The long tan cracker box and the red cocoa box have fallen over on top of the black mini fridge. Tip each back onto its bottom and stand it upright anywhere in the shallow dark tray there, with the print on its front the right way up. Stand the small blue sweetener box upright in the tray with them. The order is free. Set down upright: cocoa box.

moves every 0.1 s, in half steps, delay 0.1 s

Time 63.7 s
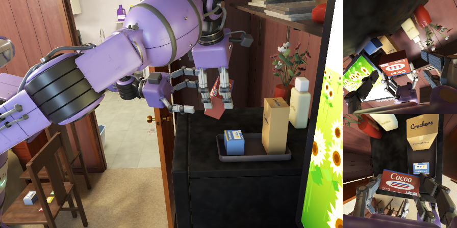C525 R527562424521593529470535411090e453529354 L510567440592503460537459583116e405551532

R515510471473490477500 L495500565
R515512471473488477500 L504502552
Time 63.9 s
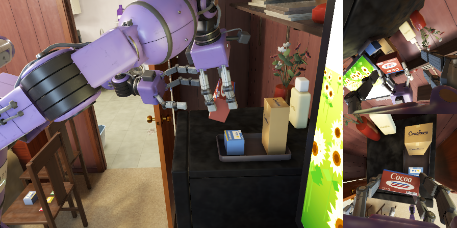C525 R528562421528594521477527407090e452527353 L507567448592502460537458583116e396550535

R515510471472488479500 L504500534
R517510471472490479500e491484496
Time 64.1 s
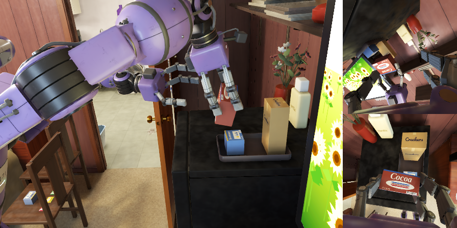C525 R530564418535593512483519403090e451526351 L507567454592503460538459583116e391550537

R531512475476490482500e495494503 L500500502
R551518475481492485500e506508516
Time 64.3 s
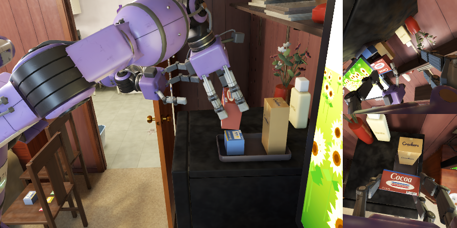C525 R532565415543590504489509401090e450524351 L507567456592503460538459583116e390550537

R562522482486494488500
R556518491
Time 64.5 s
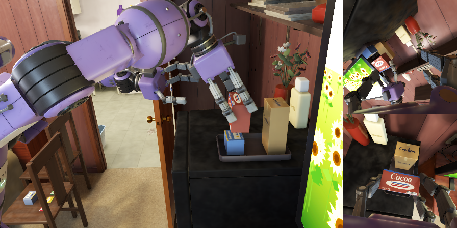C525 R538567412548588498492502400090e451525352 L507567456592503460537458583116e390550537

R535512498
R513502499
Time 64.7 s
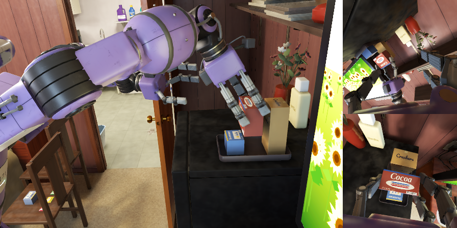C525 R544569411550587496494500400090e453528356 L508567456592503460537459583116e390550537

R500498500
hold
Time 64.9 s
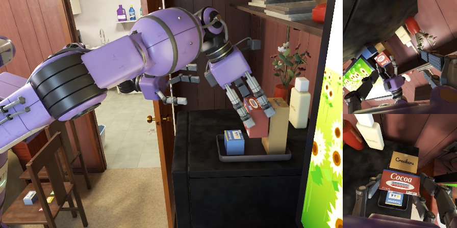C525 R546570411550587497494500400090e453529357 L508567456592503460537459583116e390550537

hold
R500522502
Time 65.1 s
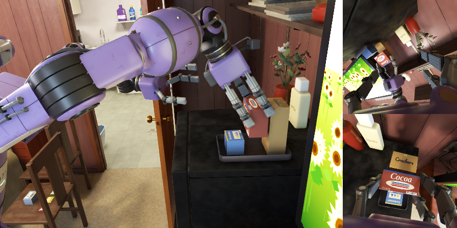C525 R546570411550587497494500400090e453529357 L507567456592503460537458583116e390550537

R498542501
R498550500 L500500500
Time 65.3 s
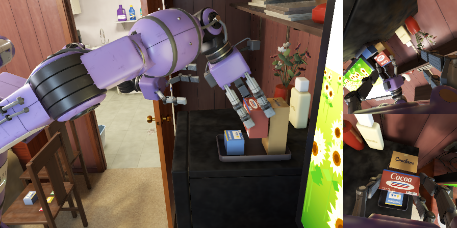C525 R546571411550587497494500400090e454530356 L507567456592503460537459583116e390549537

R498544500500500498500
R498538500e502506490
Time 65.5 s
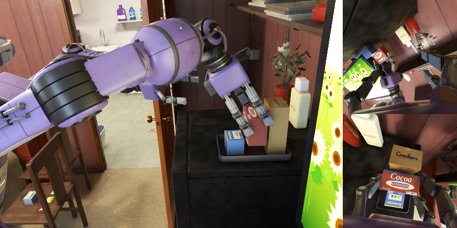C525 R546577411550586497494500400090e454532355 L507567456592503460537459583116e390550537

R500528500
R500518500
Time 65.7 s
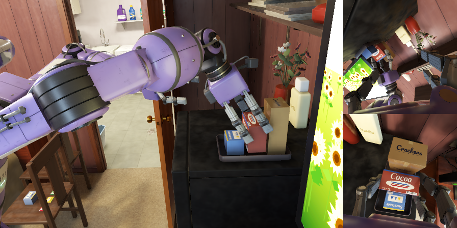C525 R546582411551586497494500400090e455533353 L508567456592503460537459583116e390550537

R498516500
hold
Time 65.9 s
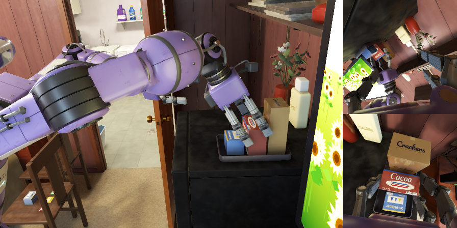C525 R546584411551586497493500400090e455533353 L507567456592503460537459583116e390550537

R500502500
hold
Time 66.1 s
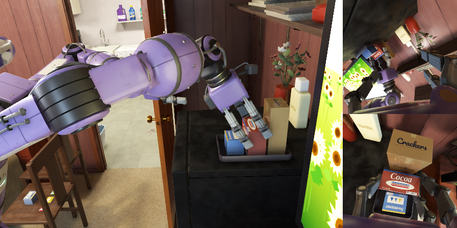C525 R545585411551586497494500400090e455534352 L507567456592503460537458583116e390550537

hold
R500502500500500500512
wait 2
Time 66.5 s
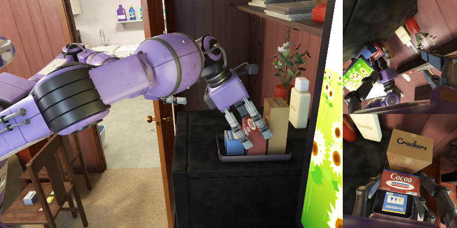C525 R545585411551586497494500400090e455534353 L507567456592503460537459583116e390550537

hold
hold
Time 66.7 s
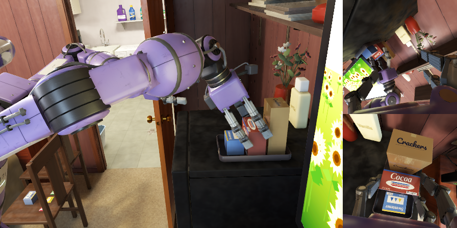C525 R545585411551586497494500400094e455534353 L507567456592503460537459583116e390550537

hold
R498492500
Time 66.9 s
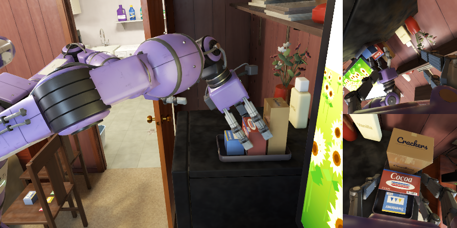C525 R545585411551586497494500400102e455534353 L507567456592503460537459583116e390550537

R492484500
R483472502
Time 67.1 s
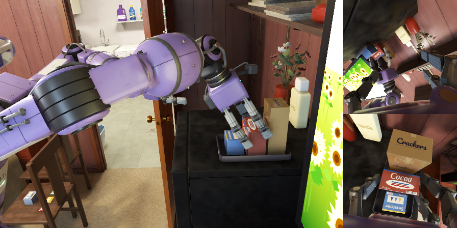C525 R545584411551586497494500400102e455534352 L507567456592503460537459583116e390550537

R479464503
R470452503
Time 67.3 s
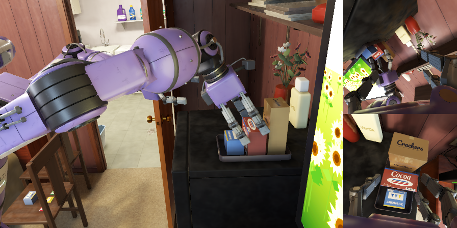C525 R543581411551586497493500400102e454532352 L507567456592503460537459583116e390550537

R462438503
R460430503e477458492
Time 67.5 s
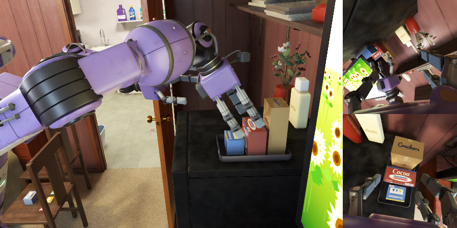C525 R539575412551586497494500400102e453529350 L508567456592503460537459583116e390550537

R462436503e478458499
R468446503
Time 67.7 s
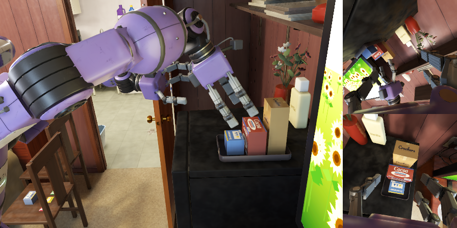C525 R535567412551586497494500400102e451525349 L507567456592503460537459583116e390550537

R477458501
R486476499
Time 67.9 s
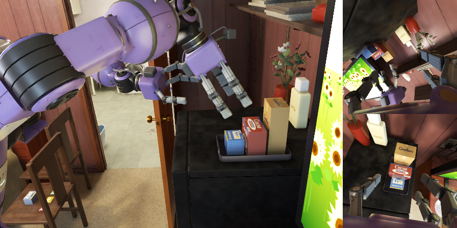C525 R532561412551586497494500400102e448521349 L507567456592503460537459583116e390550537

R494490501
hold
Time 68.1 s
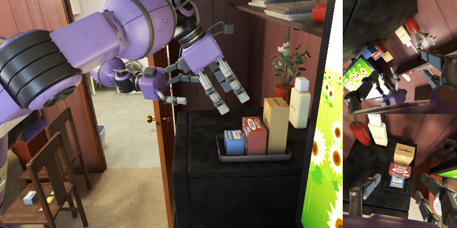C525 R530559412551586497493500400102e447519348 L507567456592503460537459583116e390550537

hold
hold
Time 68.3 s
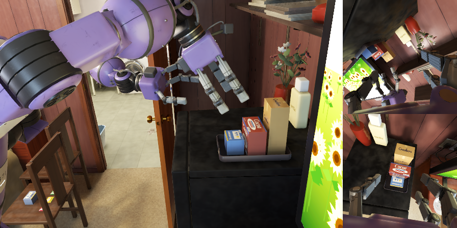C525 R530559412551586497493500400102e447519348 L507567456592503460537459583116e390550537

hold
hold
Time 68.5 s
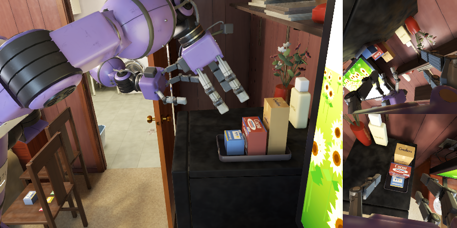C525 R530559412551586497493500400102e447519349 L507567456592503460537459583116e390550537

hold
hold
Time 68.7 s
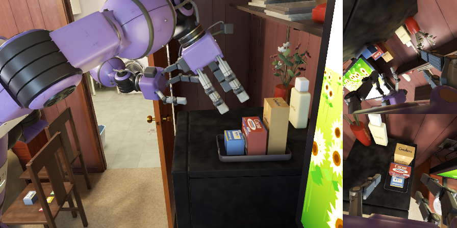C525 R530559412551586497493500400102e447519349 L507567456592503460537459583116e390550537

hold
hold
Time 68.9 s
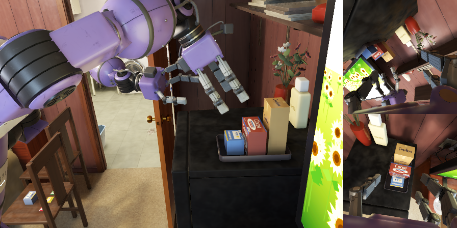C525 R530559412551586497493500400102e447519349 L507567456592503460537459583116e390550537

done
